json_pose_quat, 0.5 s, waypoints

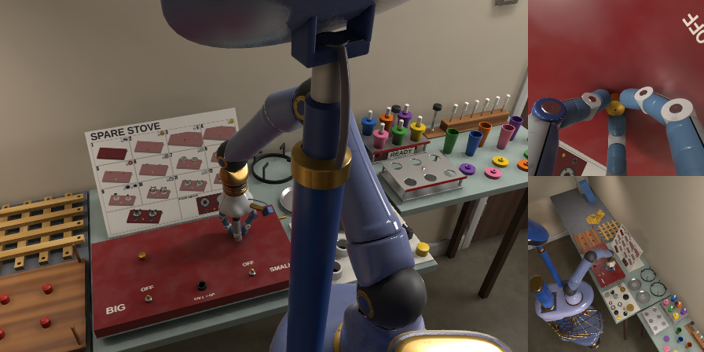R 432 288 74, 0 -1 -100, -54 84 -1, 13, tips 0 -15 146, 12 6 146, -13 9 147. Base. Camera -416 198 948, 78 2 -63, 2 -100 -1
{"arm": {"position": [0.432, 0.288, 0.074], "rotation": [0.000, -0.280, 0.960, -0.004], "gripper": 0.013, "thumb": [0.000, -0.015, 0.146], "index": [0.012, 0.006, 0.146], "middle": [-0.013, 0.009, 0.147]}, "base": [0.000, 0.000, 0.000]}

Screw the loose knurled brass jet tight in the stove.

{"arm": {"position": [0.432, 0.287, 0.074], "rotation": [-0.002, 0.313, 0.950, -0.002], "gripper": 0.001, "thumb": [0.000, -0.002, 0.140], "index": [-0.005, -0.002, 0.136], "middle": [0.005, -0.005, 0.135]}}
